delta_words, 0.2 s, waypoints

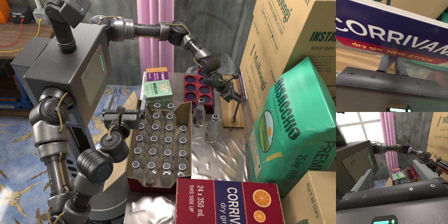R -132 727 648, 9 7 99, 99 -11 -8, 110. L 394 1081 970, 77 64 -2, -3 0 -100, 19. Base. Camera 1279, 1 78 63, 100 -1 0

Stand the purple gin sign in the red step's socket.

R right 0 L up 17 close 19 B500500500
